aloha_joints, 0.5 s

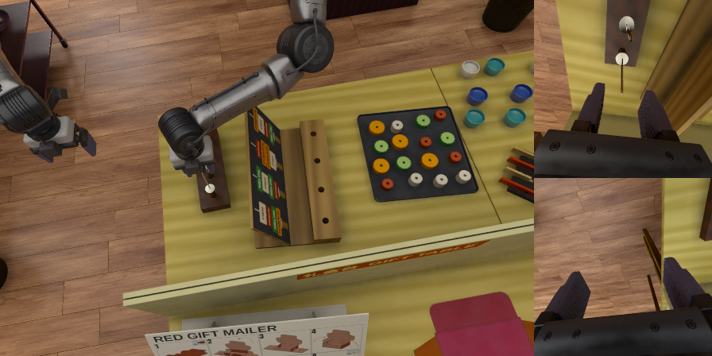R joints 5 61 -24 112 56 -86 31, 376 -413 287, 0 0 -100, 0 100 0, 94. L joints 42 -5 -70 70 38 -91 66, 444 -115 228, -1 0 -100, 0 100 0, 45. Torso joints 632. Base. Camera 877 36 1047, -41 1 -91, 15 99 -5
[0.729, -0.083, -1.230, 1.229, 0.656, -1.593, 1.150, 0.48, 0.084, 1.062, -0.412, 1.955, 0.984, -1.501, 0.534, 1.00, 0.632, 0.000, 0.000, 0.000]

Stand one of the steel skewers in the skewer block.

[0.720, -0.085, -1.232, 1.208, 0.648, -1.564, 1.141, 0.17, 0.083, 1.063, -0.412, 1.955, 0.984, -1.501, 0.534, 1.00, 0.632, 0.000, 0.000, 0.000]
